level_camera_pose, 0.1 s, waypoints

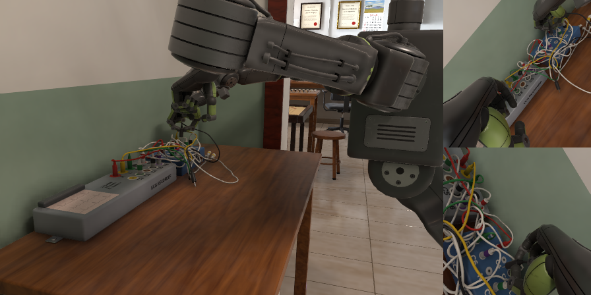R -127 220 1134, -21 96 19, -96 -17 -23, 2, tips 17 34 107, 18 55 109, 7 45 63, -10 44 56, -22 42 51. L -54 140 826, 1 100 -1, 77 -1 -64, 13, tips 17 -27 106, 18 -67 108, 7 -44 74, -10 -40 66, -21 -39 60. Base. Camera 333, 0 23 97, 100 -1 0
R468555534479596519404483477002t500500500i500500500m500500500r500500500l500500500 L487535457501600499577499436013t500500500i500500500m500500500r500500500l500500500 B500500500

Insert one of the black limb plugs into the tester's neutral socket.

R468561534476595520405481477000t502514492i503486491 L486535457501600500577499436013t501501500 B500499500
